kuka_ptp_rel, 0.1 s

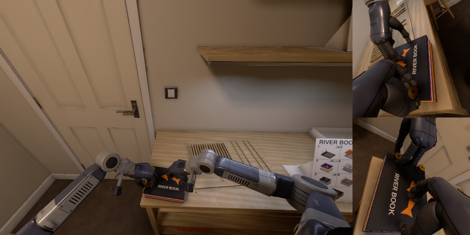R joints 47 62 -98 103 59 -52 2, 442 -51 66, 1 1 -100, 55 83 1, 52, tips 15 13 124, 24 80 126, 6 80 125, -10 40 66, -22 39 59. L joints 51 49 -81 96 74 -73 -42, 434 94 70, -1 1 -100, -19 98 1, 22, tips 14 -28 124, 23 -65 125, 6 -65 125, -10 -43 56, -22 -42 51. Torso joints 607. Base. Camera 119 -9 666, 82 -9 -57, -11 -99 0

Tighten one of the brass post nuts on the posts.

R: GRIP(37.0)
L: PTP_REL {A1 2.41, A2 -3.68, A3 -1.94, A4 4.64, A5 -11.26, A6 0.47, A7 13.58}
L: GRIP(25.2)
